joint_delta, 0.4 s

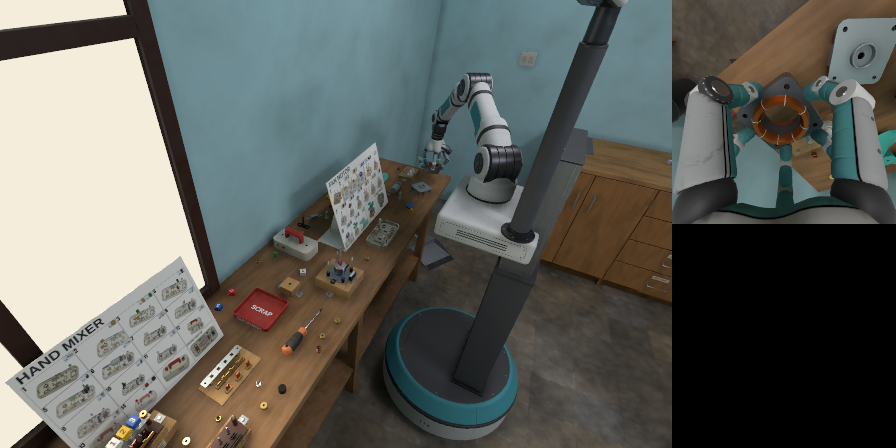R joints 58 61 70 0 49 -63, 407 -562 87, 0 0 -100, 100 8 0, 78, tips 0 -51 146, 45 -15 146, 24 38 146, -24 38 146, -45 -15 146. Torso joints 741. Base. Camera -25 1137 958, 41 -69 -60, -85 -52 2

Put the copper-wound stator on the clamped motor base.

R464354670499477536485t500525494i470510489m498472491r502471491l531511488 B500500500
